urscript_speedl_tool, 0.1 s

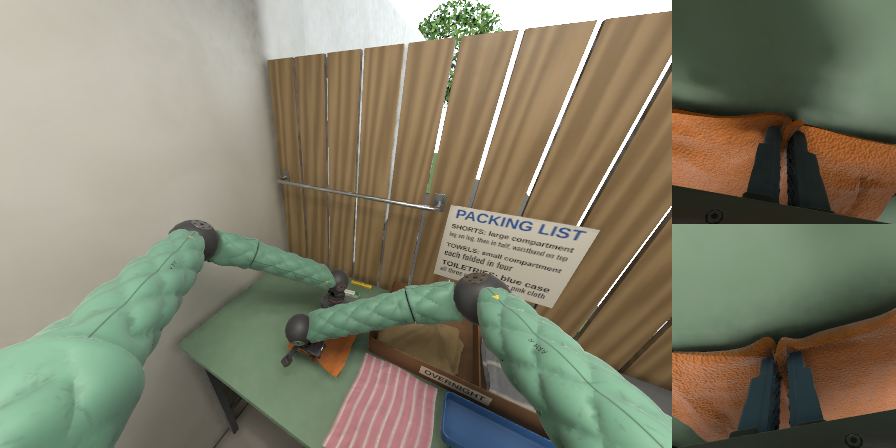R -80 798 517, 15 95 27, -88 0 48, 8. L -8 799 643, -7 99 -12, 87 0 -49, 7. Base. Camera 818, 0 46 89, 100 0 0

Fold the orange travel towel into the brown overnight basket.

speedl(in_tool([0.000, 0.000, 0.000, 0.00, 0.00, 0.00]), a=5) # right
rq_move(245) # right
speedl(in_tool([0.000, 0.000, 0.000, 0.00, 0.00, 0.00]), a=5) # left
rq_move(244) # left
set_base([0.000, 0.000, 0.00])
